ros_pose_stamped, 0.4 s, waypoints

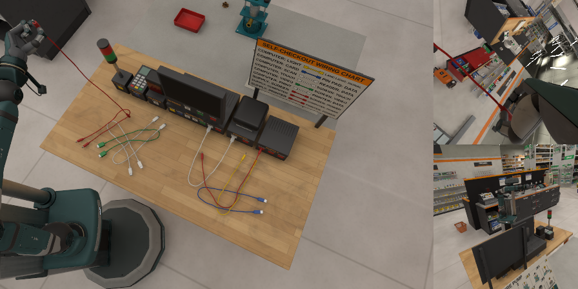R 179 581 1467, 71 70 11, -70 71 2, 1, tips 18 34 106, 19 54 108, 6 45 62. Base. Camera 645 -74 2088, 3 35 -94, 100 -9 0
pose: {position: {x: 0.1794, y: 0.5814, z: 1.4665}, orientation: {x: -0.245, y: 0.618, z: 0.290, w: 0.688}}
gripper: {position: 0.0005}
thumb: {thumb_x: 0.0177, thumb_y: 0.0342, thumb_z: 0.1061}
index: {index_x: 0.0188, index_y: 0.0543, index_z: 0.1079}
middle: {middle_x: 0.0065, middle_y: 0.0451, middle_z: 0.0622}
base: {forward: 0.0000, left: 0.0000, turn_left: 0.000}

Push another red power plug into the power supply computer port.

pose: {position: {x: 0.1749, y: 0.5805, z: 1.5138}, orientation: {x: -0.244, y: 0.603, z: 0.293, w: 0.701}}
gripper: {position: 0.0000}
thumb: {thumb_x: 0.0187, thumb_y: 0.0479, thumb_z: 0.0984}
index: {index_x: 0.0231, index_y: 0.0373, index_z: 0.0950}
middle: {middle_x: 0.0065, middle_y: 0.0452, middle_z: 0.0621}
